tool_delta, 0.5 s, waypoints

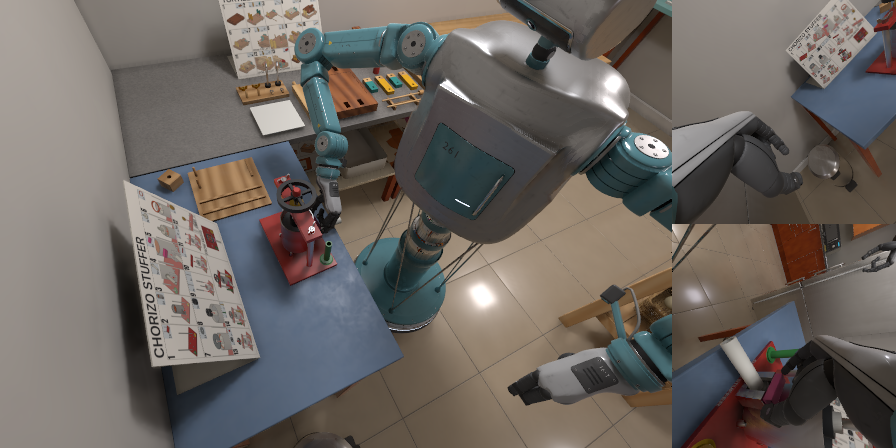R 21 761 509, -44 86 -23, 47 0 -88, 35, tips 15 12 124, 15 80 125, 6 44 74. L 367 538 65, 0 100 -1, 94 0 34, 19, tips 15 -23 124, 16 -70 125, 6 -44 74. Base. Camera 840, 8 83 55, 99 -10 0

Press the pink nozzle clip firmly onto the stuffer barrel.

R501502502500500500501t500500500i501501500m500500499 L500500500500500500499t500500500i500500500m499500500 B500500500
